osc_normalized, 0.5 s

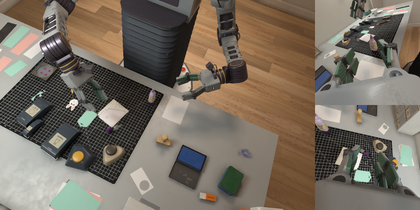R 662 17 155, 16 64 -75, 98 -17 7, 51. L 424 281 122, 56 -76 -34, -80 -60 1, 66. Camera 1008 352 929, -49 -14 -86, -42 90 9

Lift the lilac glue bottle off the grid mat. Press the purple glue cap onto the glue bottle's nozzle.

[0.146, 0.222, -0.331, -0.195, 0.164, 0.035, 0.12, 0.069, -0.277, -0.279, 0.068, 0.048, -0.044, -0.14]
